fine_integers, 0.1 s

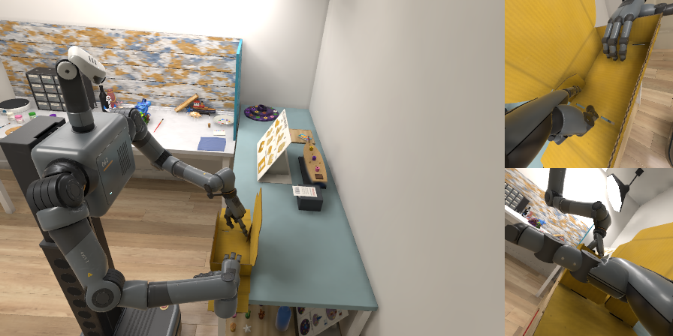R 510 -59 856, -1 58 -82, 6 82 57, 67, tips 123 1 31, 27 84 125, 6 85 125, -16 84 121. L 490 164 887, -24 10 -96, -85 46 26, 4, tips 39 -71 103, 33 -142 97, 6 -40 65, -13 -38 59. Base. Camera 576 -792 1838, -1 83 -56, 100 5 7
50963,-5940,85623,-791,-29647,-9383,6719,12348,55,3139,2691,8362,12455,560,8486,12547,-1587,8357,12101,48967,16448,88654,15165,-25480,-3238,388,3904,-7075,10275,3325,-14222,9724,560,-4006,6492,-1305,-3790,5949,0,0,0

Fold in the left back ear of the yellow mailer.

50617,-5864,84307,-942,-29645,-9302,6541,12340,42,3154,2730,8408,12464,560,8143,12569,-1570,8398,12104,47501,20039,89666,13371,-26036,-3840,359,3933,-7013,10218,3329,-14137,9833,560,-4007,6481,-1274,-3802,5951,3,-2,2
